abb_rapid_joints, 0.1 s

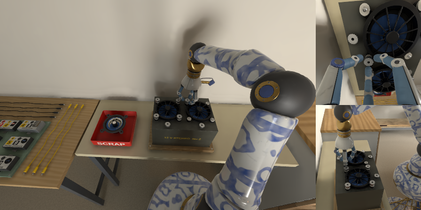R joints 33 30 51 88 -24 74 -125, 537 25 217, 0 0 -100, -83 55 0, 30, tips 0 -23 146, 20 12 146, -20 12 147. Torso joints 486. Base. Camera 20 155 711, 69 4 -73, 5 -100 0
MoveAbsJ [32.9,30.0,51.2,87.7,-23.8,73.8,-125.1], vmax, fine, tool0;
g_MoveTo 30.0;
Set_thumb [0.0,-22.7,146.2];
Set_index [19.9,11.7,146.1];
Set_middle [-20.1,11.6,146.6];
Set_torso [486.1];
Set_base [0.0,0.0,0.0];

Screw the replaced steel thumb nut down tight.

MoveAbsJ [34.3,31.0,53.8,87.6,-25.4,74.5,-136.4], vmax, fine, tool0;
Set_thumb [0.0,-22.8,146.1];
Set_index [19.7,11.7,145.6];
Set_middle [-20.2,12.4,146.2];
Set_base [-0.1,0.0,0.0];
